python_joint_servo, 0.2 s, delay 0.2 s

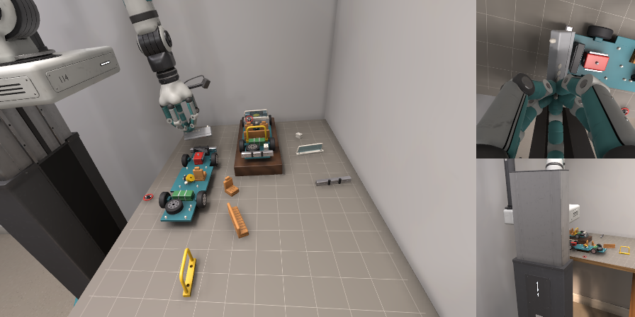R joints -19 29 143 108 -3 47, 373 92 117, 12 -2 -99, -72 -69 -8, 4, tips 0 -11 144, 10 -3 144, 6 8 144, -5 7 144, -9 -3 144. Torso joints 806. Base. Camera 571 -560 406, -6 84 -55, 99 0 -11
arm.servo_j([-0.326, 0.506, 2.504, 1.883, -0.058, 0.826])
arm.gripper.move(0.004)
arm.move_thumb(0.000, -0.011, 0.144)
arm.move_index(0.010, -0.003, 0.144)
arm.move_middle(0.006, 0.008, 0.144)
arm.move_ring(-0.005, 0.007, 0.144)
arm.move_little(-0.009, -0.003, 0.144)
torso.move(0.806)
base.move(0.000, 0.000, 0.000)

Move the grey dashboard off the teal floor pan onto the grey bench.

arm.servo_j([-0.209, 0.600, 2.466, 1.930, 0.353, 0.754])
arm.gripper.move(0.000)
arm.move_thumb(0.000, -0.003, 0.140)
arm.move_index(-0.003, 0.001, 0.136)
arm.move_middle(-0.002, -0.003, 0.136)
arm.move_ring(0.002, -0.002, 0.136)
arm.move_little(0.004, 0.001, 0.136)
